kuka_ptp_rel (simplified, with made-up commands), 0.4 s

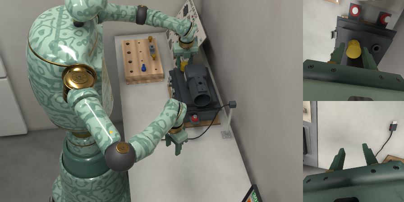R joints 84 69 -91 122 110 -99 51, 387 -309 181, 1 -1 -100, -55 84 -1, 46. L joints 66 32 -60 95 113 -131 14, 494 174 183, -1 0 -100, 100 5 -1, 45. Torso joints 363. Base. Camera 245 -1229 1397, 4 70 -72, 100 -7 -1

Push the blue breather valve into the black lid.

R: PTP_REL {A1 -0.05, A2 0.01, A3 -0.01, A4 0.01, A5 -0.06, A6 0.05, A7 -0.01}
L: PTP_REL {A1 2.38, A2 0.43, A3 0.15, A4 0.94, A5 4.41, A6 -3.07, A7 3.07}
